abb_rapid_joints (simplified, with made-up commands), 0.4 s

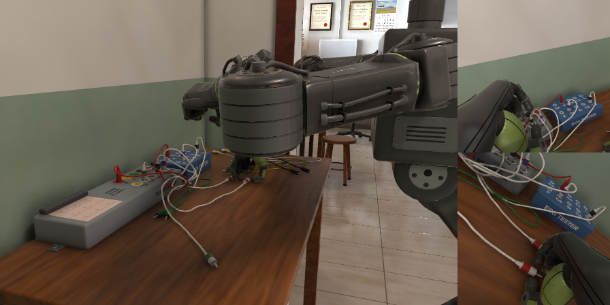R joints 89 41 -117 128 31 -72 109, 415 -114 -3, 1 8 -100, 100 -4 1, 13, tips 17 27 106, 18 67 108, 6 43 74, -10 40 66, -22 39 59. L joints 78 55 -79 131 33 -51 95, 473 59 199, 26 -57 -78, -93 7 -37, 12, tips 18 -28 106, 18 -67 107, 6 -43 74, -10 -40 66, -22 -39 60. Torso joints 337. Base. Camera 133 888 333, 31 -92 -23, -95 -32 1
T_ROB_R: MoveAbsJ [89.2,40.7,-117.4,128.0,31.3,-71.6,109.1], v10, fine, tool0;
T_ROB_R: g_MoveTo 12.7;
T_ROB_R: Set_thumb [16.9,27.3,106.0];
T_ROB_R: Set_index [17.6,66.6,108.1];
T_ROB_R: Set_middle [6.4,43.3,74.3];
T_ROB_R: Set_ring [-10.0,40.3,65.9];
T_ROB_R: Set_little [-21.6,39.3,59.3];
T_ROB_L: MoveAbsJ [78.3,54.9,-78.9,131.5,32.5,-50.8,94.8], v10, fine, tool0;
T_ROB_L: g_MoveTo 12.3;
T_ROB_L: Set_thumb [17.7,-27.7,106.3];
T_ROB_L: Set_index [17.6,-66.6,107.4];
T_ROB_L: Set_middle [6.3,-43.5,74.1];
T_ROB_L: Set_ring [-9.8,-40.3,66.1];
T_ROB_L: Set_little [-21.6,-39.2,59.6];
Set_torso [336.9];
Set_base [0.0,0.0,0.0];

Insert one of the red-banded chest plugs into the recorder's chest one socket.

T_ROB_R: MoveAbsJ [88.7,40.5,-117.5,127.6,30.7,-71.5,109.3], v10, fine, tool0;
T_ROB_R: g_MoveTo 13.3;
T_ROB_R: Set_index [17.6,66.8,108.2];
T_ROB_R: Set_middle [6.4,43.4,74.4];
T_ROB_R: Set_ring [-10.0,40.2,66.0];
T_ROB_R: Set_little [-21.4,39.3,59.4];
T_ROB_L: Set_thumb [17.0,-26.8,105.4];
T_ROB_L: Set_index [17.5,-66.8,107.5];
T_ROB_L: Set_middle [6.3,-43.5,74.9];
T_ROB_L: Set_ring [-9.9,-40.5,66.5];
T_ROB_L: Set_little [-21.5,-39.3,59.6];
